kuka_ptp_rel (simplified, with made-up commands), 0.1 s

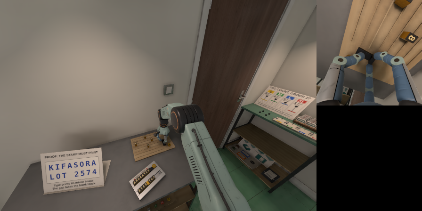R joints 7 51 72 1 56 -3, 588 -72 34, -7 1 -100, 99 -7 -8, 27, tips 0 -21 147, 18 11 146, -19 11 146. Torso joints 301. Base. Camera 54 178 726, 80 -31 -52, -36 -93 0

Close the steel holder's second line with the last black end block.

GRIP(18.0)
SET_thumb({thumb_x 0.0, thumb_y 1.2, thumb_z 0.0})
